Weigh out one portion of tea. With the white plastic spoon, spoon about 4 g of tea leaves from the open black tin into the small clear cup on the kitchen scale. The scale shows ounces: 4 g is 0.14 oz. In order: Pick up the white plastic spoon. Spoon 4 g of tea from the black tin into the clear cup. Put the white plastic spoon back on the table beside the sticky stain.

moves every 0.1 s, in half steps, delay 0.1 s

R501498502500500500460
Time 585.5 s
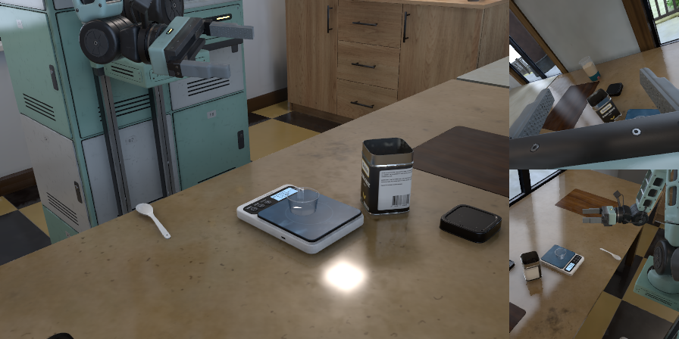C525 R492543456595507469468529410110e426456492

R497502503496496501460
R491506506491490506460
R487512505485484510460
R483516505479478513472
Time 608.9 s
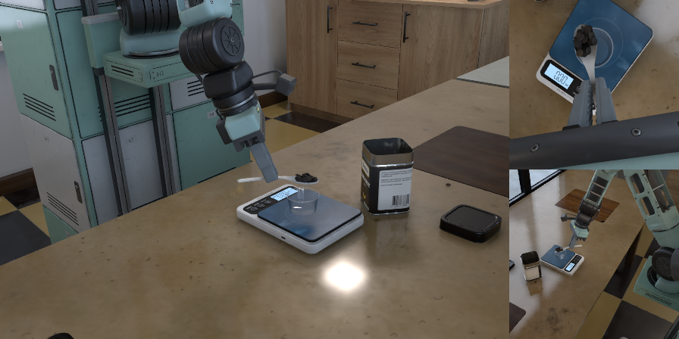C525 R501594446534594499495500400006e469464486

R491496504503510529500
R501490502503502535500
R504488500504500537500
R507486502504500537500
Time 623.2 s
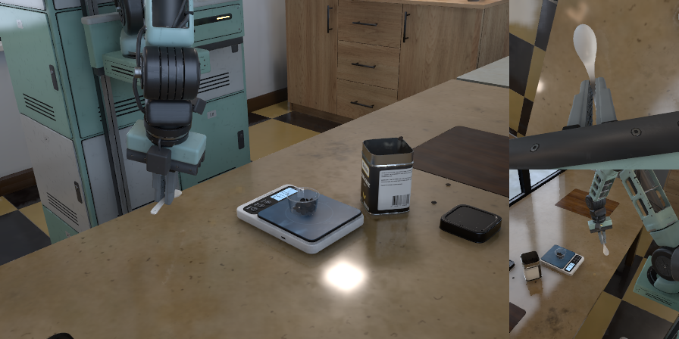C525 R457601444482595524597522485006e466473476

R491518510519474484500
R491518510519474484500
R491518510517474483500
R491522510514478486500
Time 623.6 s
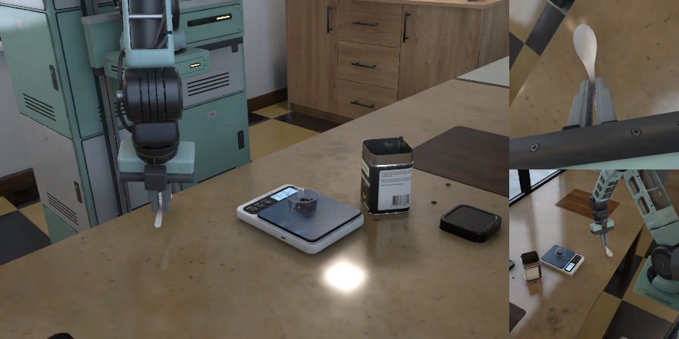C525 R455605446489593535599509508006e457478470

R495526509511484489500
R498528507507490495500
R500526504
R499514503
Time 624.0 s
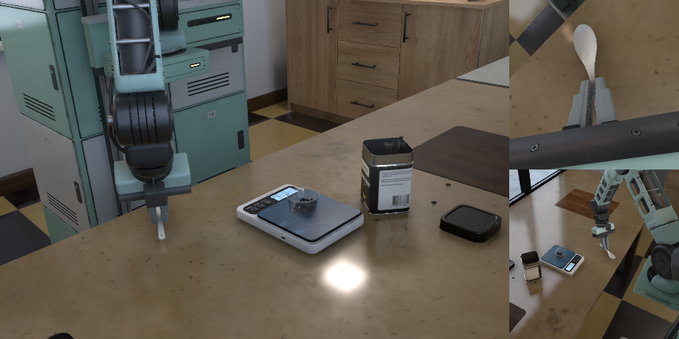C525 R453611447491591542598500521006e453484465

hold
hold
R501498502497500499521
hold
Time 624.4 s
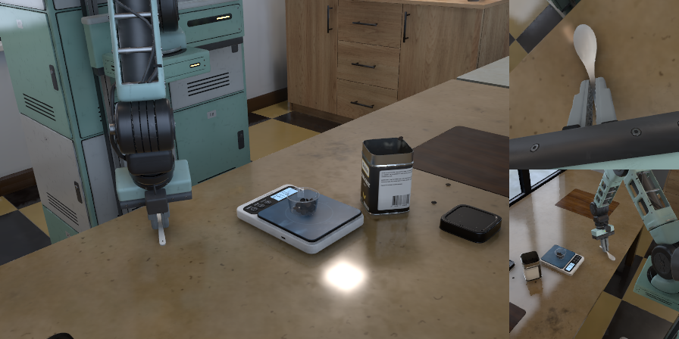C525 R453613447491590542598500521006e454486464

R501498502500500500500
hold
hold
hold
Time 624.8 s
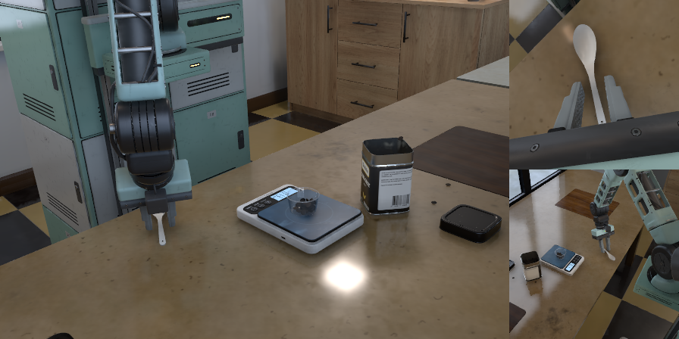C525 R453613447491591541598500521027e454485464

hold
hold
hold
R501496502
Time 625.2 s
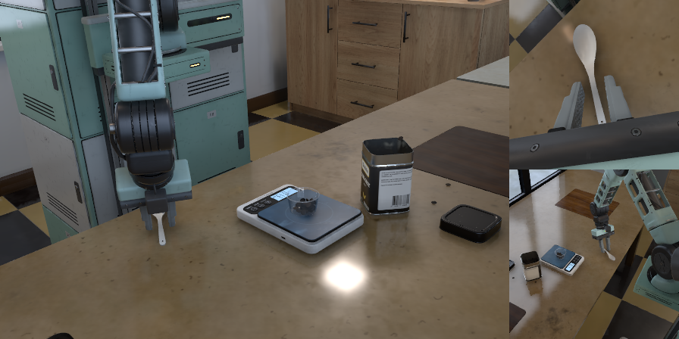C525 R453613447491591541598500521027e454485464

R501478502
R500456500
R500434496
R502418488
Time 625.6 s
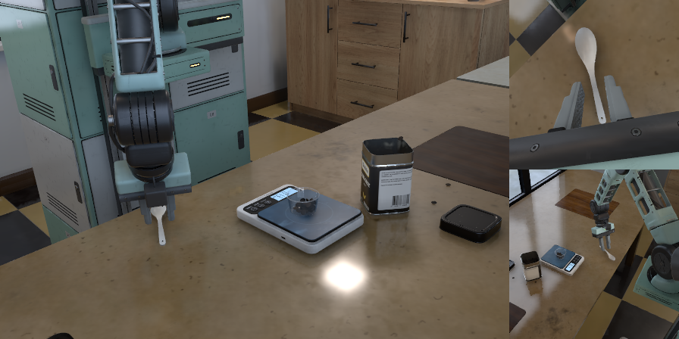C525 R453609447491591541598500521027e453482466

R505412485
R505418485
R504434488
R501454491
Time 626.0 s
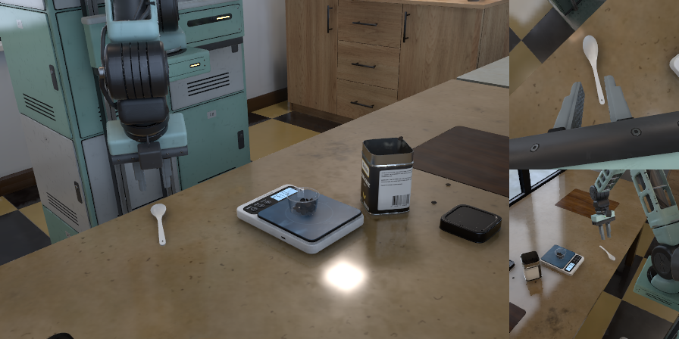C525 R454591443491591541598500521027e452472474

R500474496
hold
hold
hold
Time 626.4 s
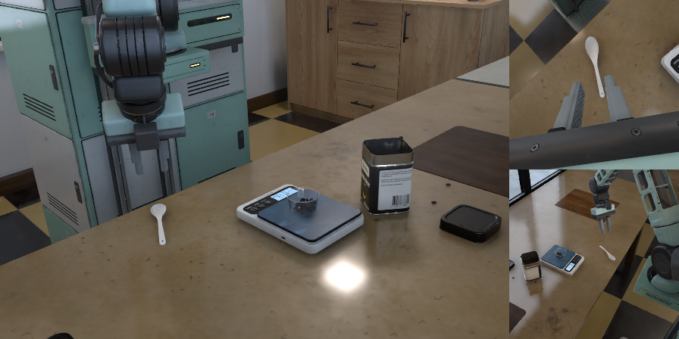C525 R454585442491591541598500521027e452469476

hold
hold
hold
hold
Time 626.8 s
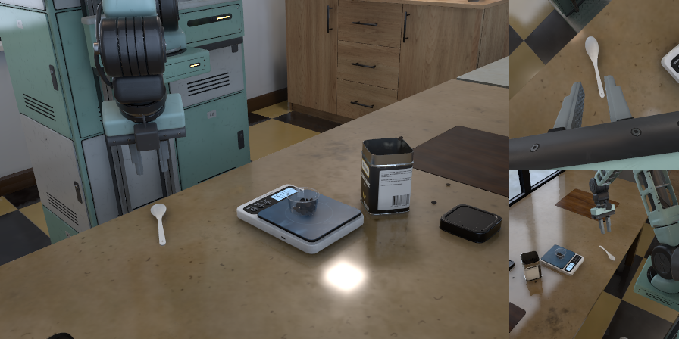C525 R454585442491591541598500521027e452470476

hold
hold
hold
hold
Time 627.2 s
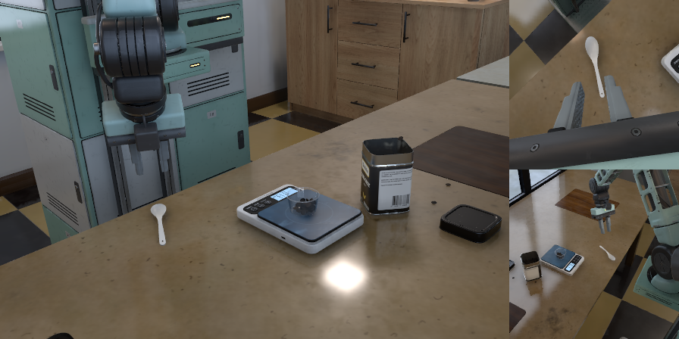C525 R454585442491591541598500521027e452470476

hold
hold
hold
hold
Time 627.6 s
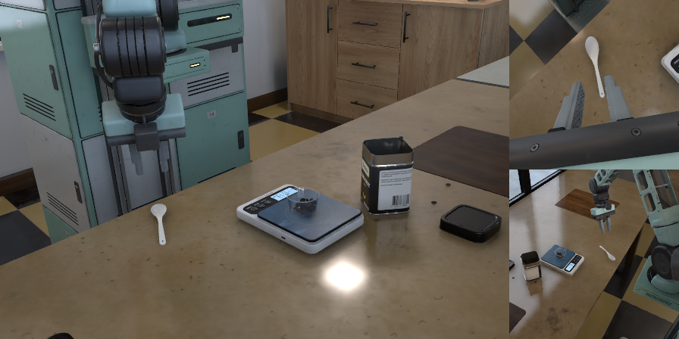C525 R454585442491591541598500521027e452470476

hold
hold
hold
hold
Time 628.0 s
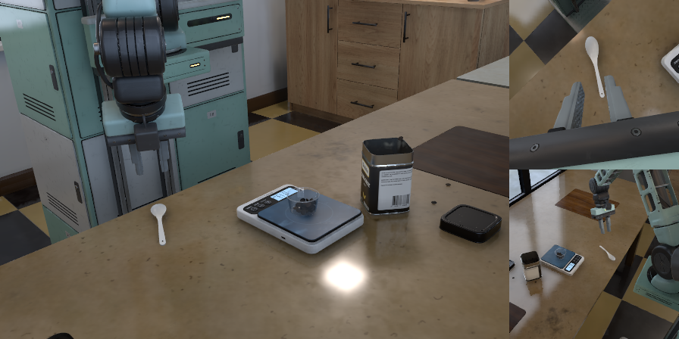C525 R454585442491591541598500521027e452470476

hold
hold
hold
hold
